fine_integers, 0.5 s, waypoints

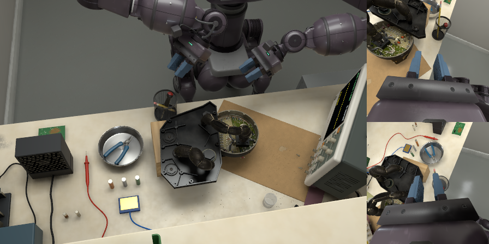R 585 -327 277, 39 -67 -64, -86 -50 0, 24. L 565 -92 195, 23 -85 -47, -96 -26 0, 30. Camera 1289 -452 1138, -51 11 -85, 17 99 3
58537,-32730,27675,21777,-12526,10291,2382,56548,-9242,19515,17922,-13729,10863,3017

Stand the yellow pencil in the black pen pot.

done
